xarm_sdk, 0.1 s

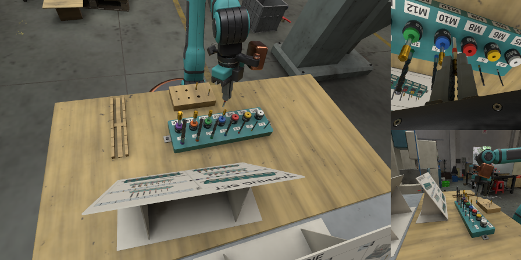R 400 -78 144, 23 8 -97, -34 94 -1, 6. Camera 751 -438 627, -46 33 -83, 45 89 11
arm.set_servo_cartesian([400.0, -77.6, 144.4, -179.5, 14.3, -159.9])
arm.set_gripper_position(44)

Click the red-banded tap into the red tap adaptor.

arm.set_servo_cartesian([440.6, -42.8, 137.5, -179.8, 15.0, -159.8])
arm.set_gripper_position(1)
